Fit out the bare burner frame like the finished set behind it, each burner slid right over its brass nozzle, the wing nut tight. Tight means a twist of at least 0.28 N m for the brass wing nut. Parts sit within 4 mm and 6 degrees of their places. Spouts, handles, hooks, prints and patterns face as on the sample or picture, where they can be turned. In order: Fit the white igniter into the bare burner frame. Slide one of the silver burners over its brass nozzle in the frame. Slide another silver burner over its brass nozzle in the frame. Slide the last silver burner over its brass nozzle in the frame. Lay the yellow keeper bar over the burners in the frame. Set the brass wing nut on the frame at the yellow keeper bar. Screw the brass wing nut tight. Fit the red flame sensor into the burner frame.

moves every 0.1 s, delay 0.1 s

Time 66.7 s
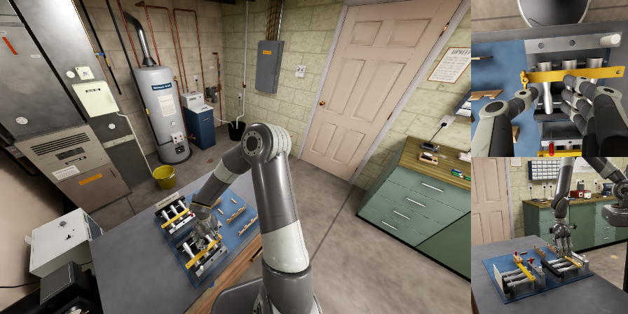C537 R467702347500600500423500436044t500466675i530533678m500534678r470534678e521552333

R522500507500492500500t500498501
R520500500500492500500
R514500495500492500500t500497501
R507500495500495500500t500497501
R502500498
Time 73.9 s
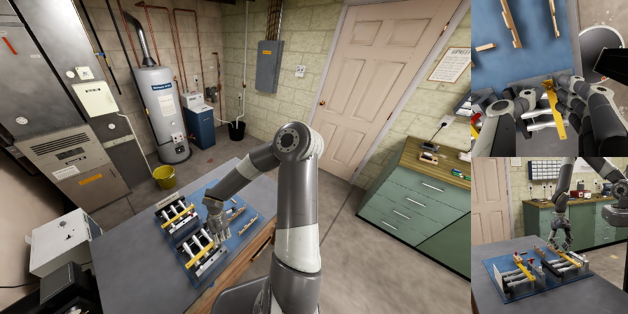C537 R478698348500600500555500417026t500475676i530524679m500523679r470523678e541553334

R501500501500467500500e528526515
hold
R498500499500498500500
hold
hold
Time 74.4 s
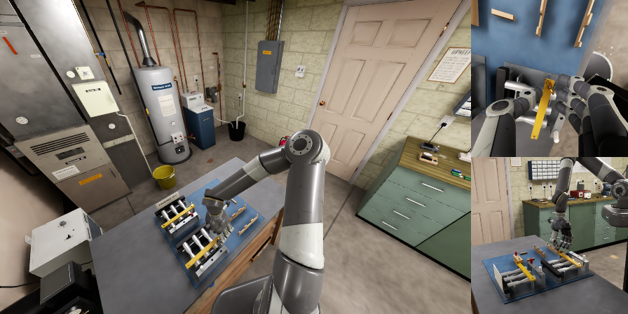C537 R478697348500600500583500445026t500475676i530524679m500523679r470523678e551562340

hold
R500500500
R500502500
R501506500
R500510500
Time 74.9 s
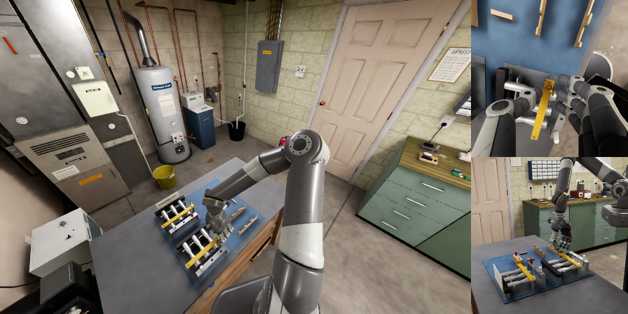C537 R478698348500600500583500445026t500475676i530524679m500523679r470523678e551562340

R500512500
R500510500t500505500i500495499m500495499r500496500
R500506500
R500503500i500496500
Rt500504499i500498500
